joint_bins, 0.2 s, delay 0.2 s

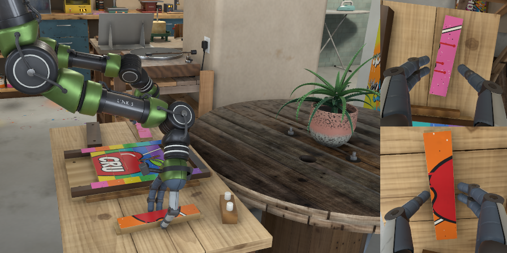R joints 4 7 65 -40 -84 -93, 416 -313 799, -28 3 -96, -3 100 4, 52, tips 0 -35 145, 12 34 147, -12 34 146. L joints -9 2 78 -34 -47 -163, 518 251 844, -4 39 -92, 100 2 -3, 53, tips 0 36 146, 12 -34 147, -12 -34 147. Torso joints 786. Base. Camera 172 -1131 1356, 34 87 -36, 94 -35 3

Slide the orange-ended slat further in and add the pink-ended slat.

128 128 128 128 128 128 86 128 130 128 128 126 128 128 126 128 128 128 128 128 128 128 106 128 128 128 128 128 128 128 128 128 128 128 128 128
